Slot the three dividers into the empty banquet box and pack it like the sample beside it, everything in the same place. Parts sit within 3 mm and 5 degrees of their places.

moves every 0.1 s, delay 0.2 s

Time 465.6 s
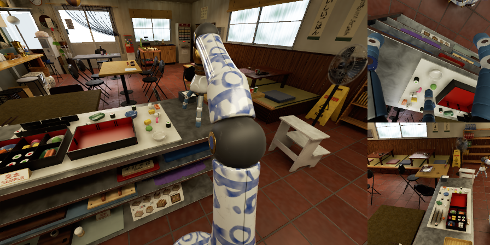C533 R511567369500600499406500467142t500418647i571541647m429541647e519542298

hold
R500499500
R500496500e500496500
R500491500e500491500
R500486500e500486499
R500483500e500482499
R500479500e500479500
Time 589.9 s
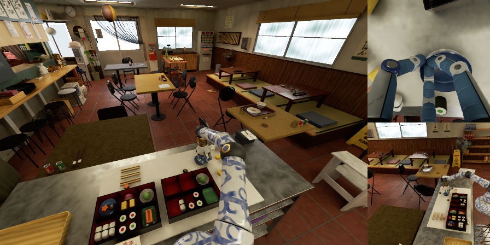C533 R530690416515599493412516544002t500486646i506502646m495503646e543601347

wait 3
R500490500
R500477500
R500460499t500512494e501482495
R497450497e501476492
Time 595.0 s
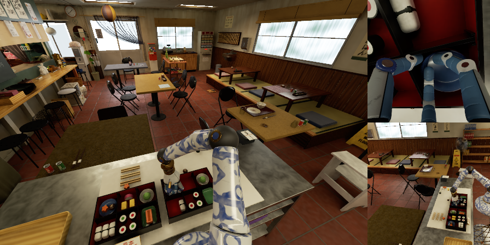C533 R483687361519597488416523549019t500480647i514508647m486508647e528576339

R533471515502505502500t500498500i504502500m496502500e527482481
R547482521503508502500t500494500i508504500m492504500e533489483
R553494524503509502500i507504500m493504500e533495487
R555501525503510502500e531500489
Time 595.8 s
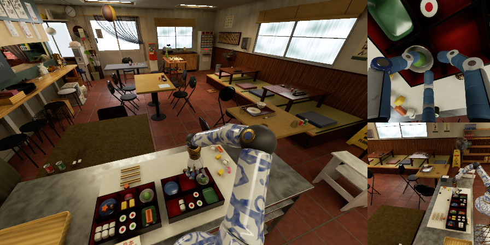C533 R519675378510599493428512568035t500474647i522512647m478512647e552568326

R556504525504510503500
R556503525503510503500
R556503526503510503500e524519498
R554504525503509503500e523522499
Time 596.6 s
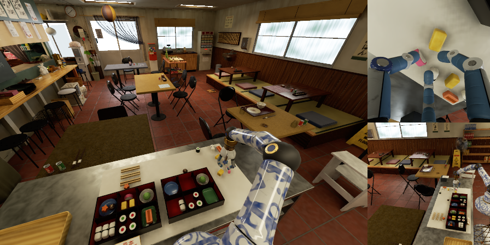C533 R564679399500600499448501585035t500474647i522512647m478512647e571583325

hold
hold
hold
hold
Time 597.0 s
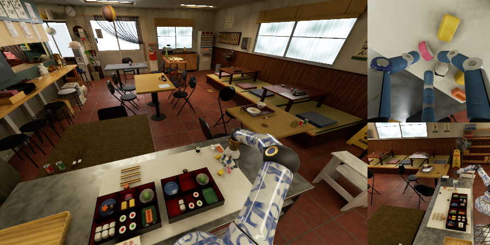C533 R567681400500600500449500586035t500474647i522512647m478512647e572585326

hold
R499500500
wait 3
R505512501
R509523502
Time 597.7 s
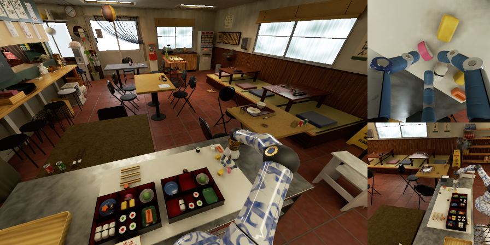C533 R567681400500600500449500586035t500474647i522512647m478512647e571585326

R508524501
R504518500
R501510500
R501503500
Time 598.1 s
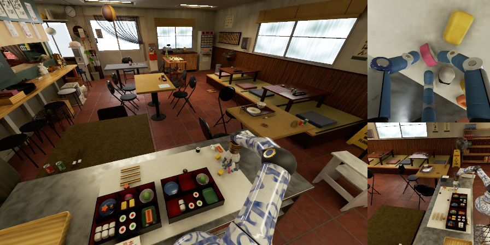C533 R569690401500600500449500586035t500474647i522512647m478512647e572591328

hold
Rt500503500i497499500m503499500
Rt500505500i495497500m504498500
Rt500505500m504498500
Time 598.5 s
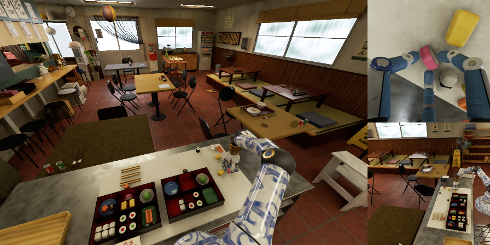C533 R570691401500600500449500586034t500475647i522512647m478512647e573591328

Rt500505500i495497500m504497500
Rt500505500i495497500m504497500
Rt500505500i499500500m505497500
Rt500502499i495497498m504498498
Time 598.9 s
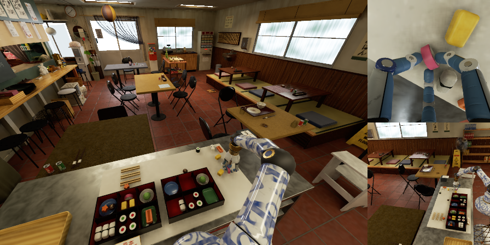C533 R570690401500600500449500586023t500481647i517510647m482510647e573591328

Ri495497496
Ri494496497m503500498
Rt500504499i493496498m505500499
hold
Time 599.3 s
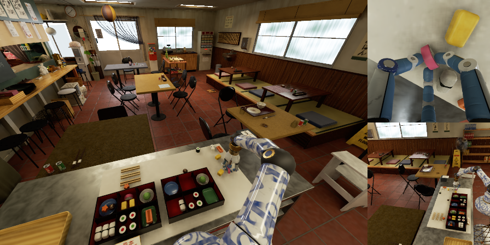C533 R570691401500600500449500586020t500482646i516509646m484508646e573591328

hold
hold
R500490500
R499479499500499500500
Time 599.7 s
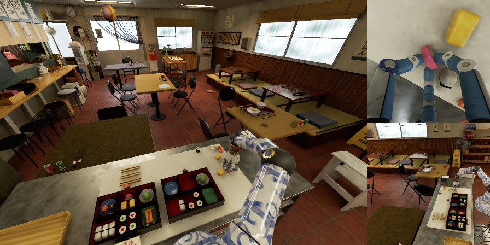C533 R570690401500600500449500586018t500484646i516509647m485508646e573591328

R492466497500494500500e499482490
R481461494500486500500
R464470488500474500500
R450484483500463500500
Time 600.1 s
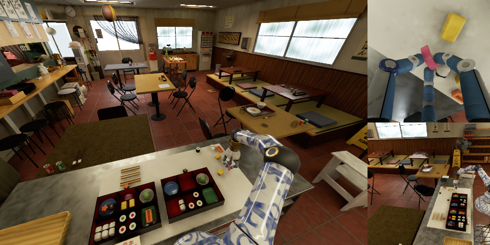C533 R567680400500600501444500583018t500484646i516509647m486508646e572586325

R444494481501457500500e496486494
R442500481501456501500e496492498
R442502481500456501500e494496502
R441502481500457500500e492498505
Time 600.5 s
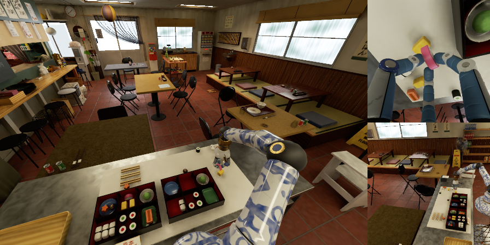C533 R543674392500600503406499534018t500484646i516509647m486508646e569576321

R442501481501457500500e491499507
R443501480501457500500e489500509
R444502481501458499500e487503512
R447502483501460499500
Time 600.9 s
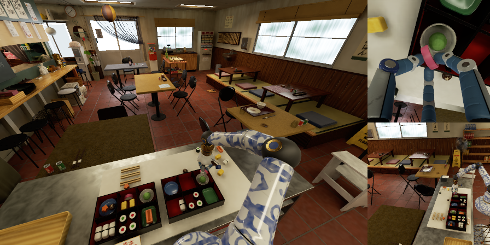C533 R522674385499600503403499478018t500484646i516509647m486508646e566575323

R457501486501467500500
R468501489501476500500
R483500494501487500500
hold
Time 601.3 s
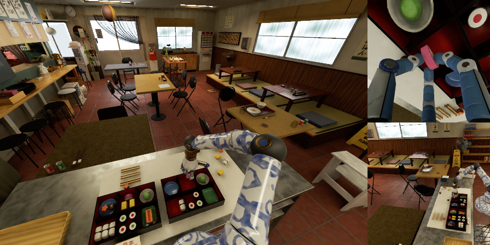C533 R501675378498600504428502431018t500484646i516509647m486508646e560576328

hold
R501500500499501501500t500502499i493496496m503500499
R500500500
hold
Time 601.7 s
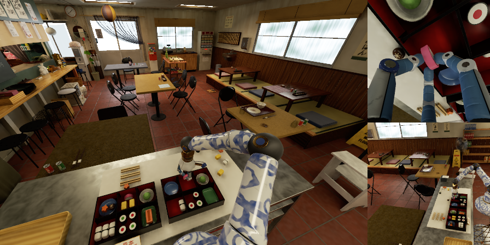C533 R498675377498600504433502426018t500484646i516509647m486508646e558577329

hold
hold
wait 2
R501500500
hold
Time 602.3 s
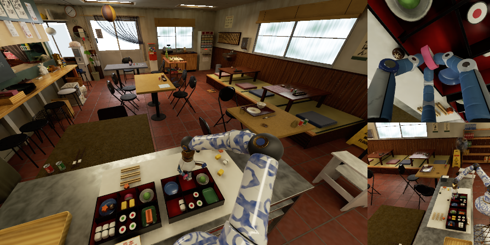C533 R498675377497600504433501426018t500484646i515509647m485508646e558577329

hold
hold
R500507499501500500500
R499515499
R499520500e499510507
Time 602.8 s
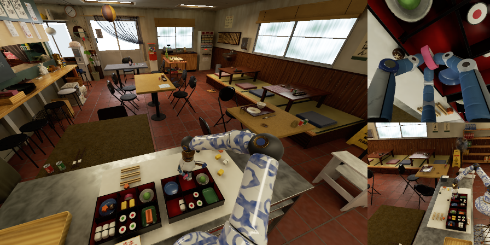C533 R499675377497600504433501426018t500484646i515509647m485508646e558577330

R499521500501501500500e499511508
R500518499e499508506
R500514499501500500500e499506505
R500511500501500500500e499505503
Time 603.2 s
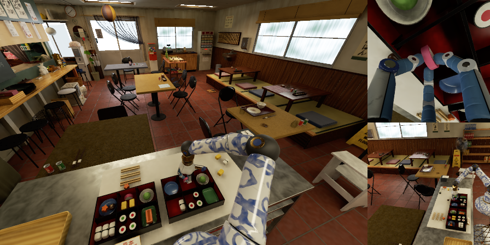C533 R498684377498600506432502427018t500484646i515509647m485508646e558581333

R500507500e499503502
R500503499e499502501
Rt500501499i495497498m502500499
R500500500t500501500i498499500m501500500
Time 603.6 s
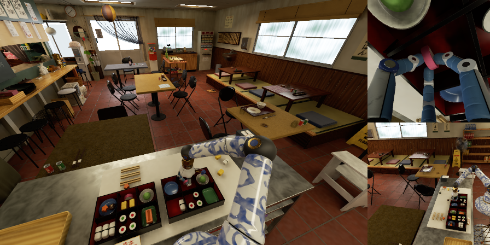C533 R498688377498600506432503427018t500484646i515509647m485508646e558582334

Rt500499500i501500500m499500500
Rt500499500i501501500m499501500
Rt500498500i501501499m498502500
Rt500497500i502501499m498502500
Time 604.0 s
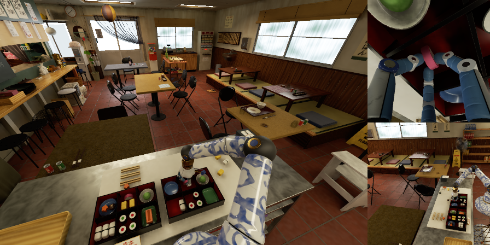C533 R498688377498600506432503427020t500483646i517509648m485508647e558582334

Rt500496500i503502499m496503500
Rm497502500
Rt500498500i502501500
hold
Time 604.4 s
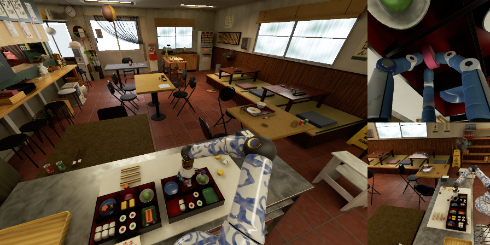C533 R498688377498600506432503427026t500479646i519511646m482510647e558582334

Rt500499500
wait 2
R500487500500503500500
R501476500498509500500
R502476499496522499500
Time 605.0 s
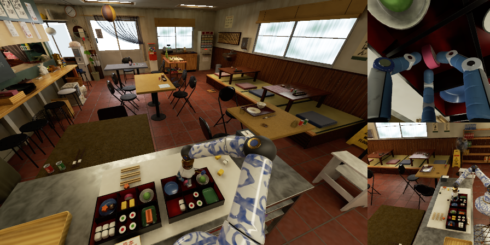C533 R498686377498600506431503428030t500477646i520511646m480511647e558581333

R503483499494534499500t500502500i498499500m503499500e492490498
R503488500493541498500t500505500i496498500m504498500e490493501
R504491500492542497500m504498500e488495503
R504492500493542495500t500505500i496498500m504497500e486494503
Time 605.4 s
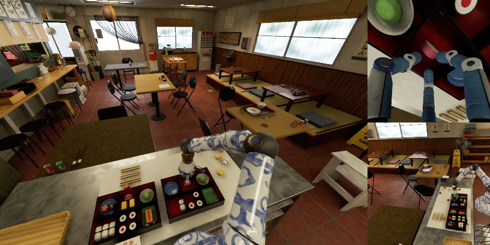C533 R499679376500600500410500457028t500478646i519511646m481511647e556577331

R504492499493542494500t500504500i496498500m504497500e486494503
R504492499494542493500i496498500e485494502
R503492500494542492500t500503499i496497498m505498498e485495502
R503492500495542491500t500501500i498499500m501500500e484496503
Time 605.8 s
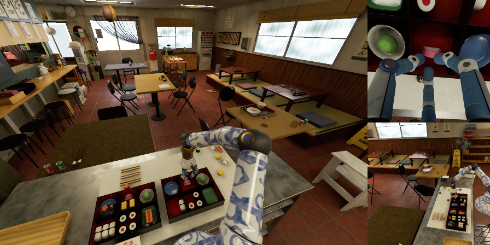C533 R501675375505599487404508526015t500485646i514508647m486507647e549574332

R504492500495542490500t500502500i497498499m503498499e485496503
R504492499496540489500t500502499i497499499m503498499e485497503
R503493499496537488500t500499500i500500501m499500500e485498503
R502494500497530489500t500499501e487499503
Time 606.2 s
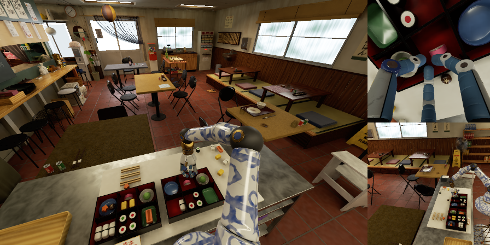C533 R503671375508597476439524575009t500487646i511506646m490506646e542572333

R502495500498522492500i502501501
R502497500499512496500
R501499500
R500500500500501500500
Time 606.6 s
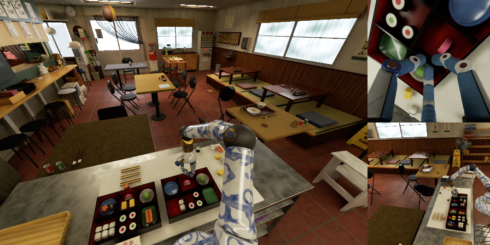C533 R504669375510595470469532590012t500486647i512507647m488507646e539571334

hold
hold
R499509497
R497519494
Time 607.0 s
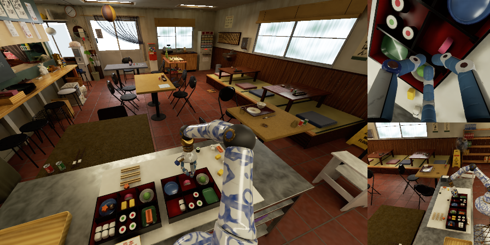C533 R504669375510595469471532590012t500486647i512507646m488507646e538571334

R496526492
R496528491
R496529491
R496528491
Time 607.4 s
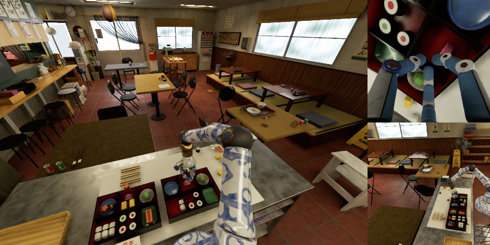C533 R503679372510595469471532590012t500486647i512507646m488507646e537575337

R497522493501499500500
R498515495e501507504
R499507498
R499502502
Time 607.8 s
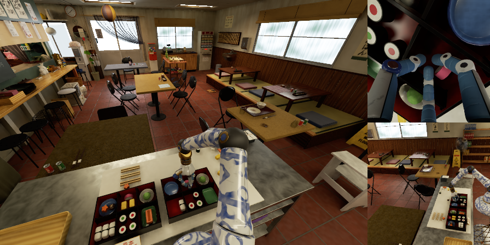C533 R501688369510595470470532590012t500486647i512507646m488507646e536578339

R498500504
R498500505
R498499506
R498499506
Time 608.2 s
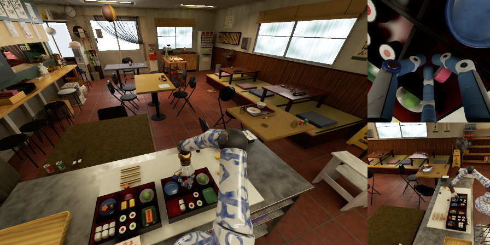C533 R501690370510595470470532590012t500486647i512507646m488507646e536580340

R498500506
R498500506
hold
hold
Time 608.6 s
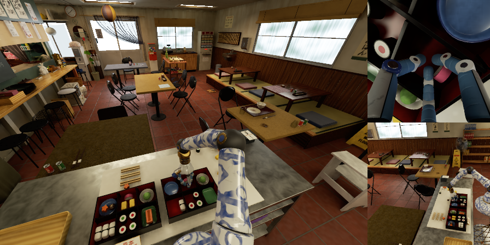C533 R500690372510595470470532590012t500486647i512507646m488507646e536581341

R500500499
hold
R501500499
hold
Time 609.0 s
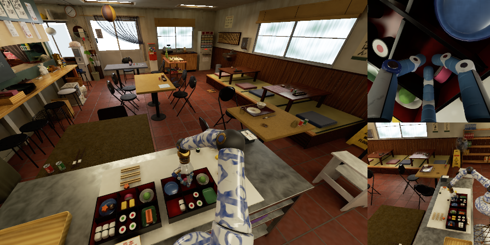C533 R500690372510595470470532590012t500486647i512507646m488507646e535581341

hold
hold
R500488500
R497477500
R487470503505500502500
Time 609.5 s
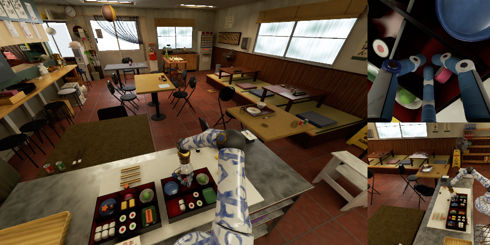C533 R500690372510595470470532590012t500486647i512507646m488507646e535581341

R475469507510500504500
R466477510514500505500e492479487
R461487511516500505500t500497499i502501500m498502500e488484490
R465494510515500505500t500492499i507504500m493504500e488488493
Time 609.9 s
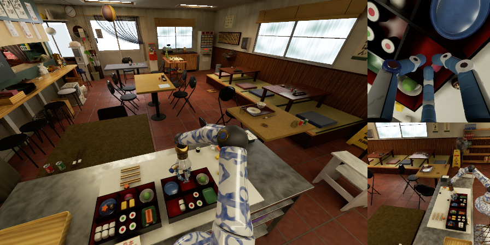C533 R494678374508597477470524592012t500486647i512507646m488507646e534573336

R474496507512500504500t500487500i512507500m489507500
R486498504506500503500t500483500i515508500m485509500
Rt500483500i515509500m485509500
hold
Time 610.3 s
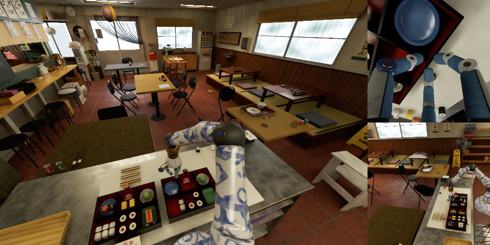C533 R479675379501600499469501595031t500476647i520512646m480511646e529567333

hold
hold
R500510500
R499520501501501500500
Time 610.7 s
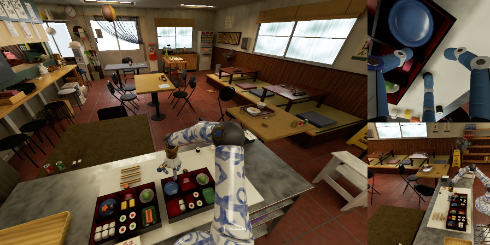C533 R479675379500600499469500595059t500462646i532519646m468519646e529567333

R498525502
R499524501
R500519501
R499513501
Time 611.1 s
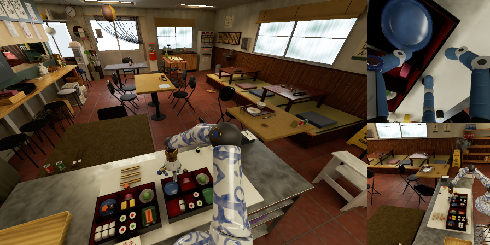C533 R478683380500600500470500595060t500462646i533519646m467519646e527572336

R500506500
R501502500
R501500501
R501500503
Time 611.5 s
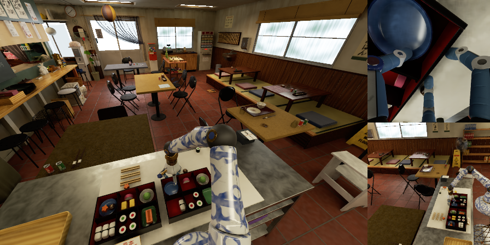C533 R478688380500600500470500595060t500462646i533519646m467519646e526574338

hold
R501499501
R500499499
hold
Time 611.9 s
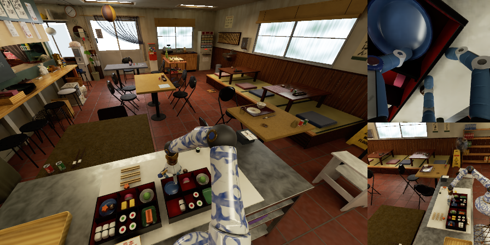C533 R478688381500600500470500595060t500462646i533519646m467519646e526574338

R500499499
hold
hold
hold
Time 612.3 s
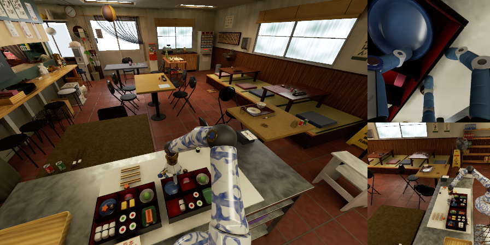C533 R478688380500600500470500595060t500462646i533519646m467519646e526574338

R500486500
R502471501
R514463507501502498500e510484487
R527465516502503496500t500502500i498498500m502499500e513486487
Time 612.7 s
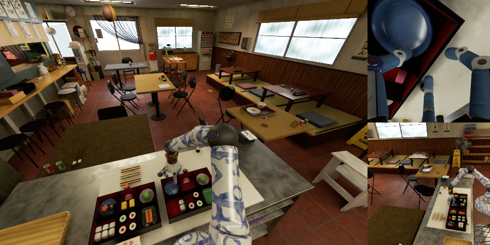C533 R479682381500600501470499595060t500462646i533519646m467519646e527570335

R540478525503505495500t500508500i493496500m507496500e513493492
R549493530504506494500t500501500i499499500m501499500e512500499
R553502532504506493500t500503499i496497499m504498499e511506503
R554505532504505493500t500503500i497498500m502499500e510509505
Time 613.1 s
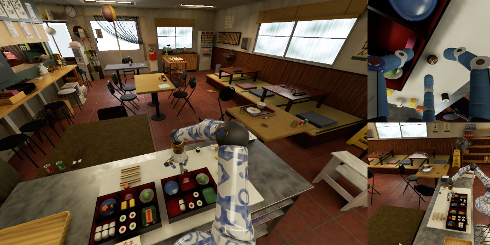C533 R492672389505600504475497597052t500466646i529517646m471517646e531566332

R553506532505505493500m503498500e510510506
R553506532506506493500t500503501i497498501m503498501e509511507
R553506532506506493500t500504500i497499500m503498500e509513507
R553506532506506493500t500503499i496498499m503498499e509516508
